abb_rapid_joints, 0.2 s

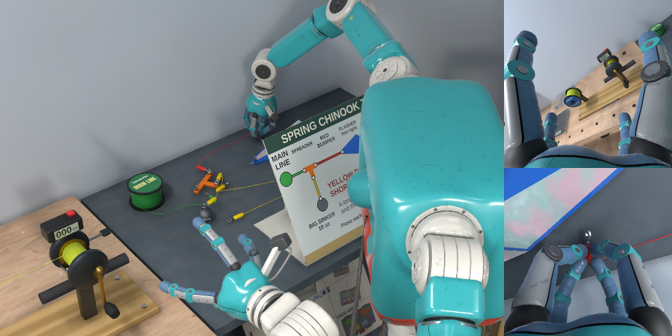R joints 54 94 -99 77 113 -39 9, 348 -685 22, 13 -7 -99, 91 -40 15, 9, tips 0 -10 122, 12 0 122, 0 12 122, -11 0 122. L joints 7 56 33 130 -75 56 -102, 393 322 431, 66 -75 -7, -74 -67 5, 126, tips 0 73 123, 73 0 123, 0 -73 123, -73 0 123. Torso joints 526. Base. Camera 278 1261 1258, 4 -82 -57, -100 -3 -3
T_ROB_R: MoveAbsJ [53.6,93.8,-98.5,76.6,113.2,-39.2,9.1], vmax, fine, tool0;
T_ROB_R: g_MoveTo 8.8;
T_ROB_R: Set_thumb [0.0,-9.8,121.6];
T_ROB_R: Set_index [11.6,0.0,122.5];
T_ROB_R: Set_middle [0.0,12.4,122.5];
T_ROB_R: Set_ring [-10.7,0.0,122.3];
T_ROB_L: MoveAbsJ [6.7,56.4,33.0,129.7,-74.7,56.3,-101.6], vmax, fine, tool0;
T_ROB_L: g_MoveTo 126.1;
T_ROB_L: Set_thumb [0.0,72.7,123.1];
T_ROB_L: Set_index [72.8,0.0,123.1];
T_ROB_L: Set_middle [0.0,-72.8,123.1];
T_ROB_L: Set_ring [-72.8,0.0,123.1];
Set_torso [526.1];
Set_base [0.0,0.0,0.0];

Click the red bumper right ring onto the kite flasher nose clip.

T_ROB_R: MoveAbsJ [60.8,89.2,-102.5,77.4,95.3,-51.6,18.2], vmax, fine, tool0;
T_ROB_R: g_MoveTo 0.0;
T_ROB_R: Set_thumb [0.0,0.6,115.7];
T_ROB_R: Set_index [-6.9,0.0,111.0];
T_ROB_R: Set_middle [0.0,-6.6,111.0];
T_ROB_R: Set_ring [7.8,0.0,109.8];
Set_base [0.1,0.0,0.0];
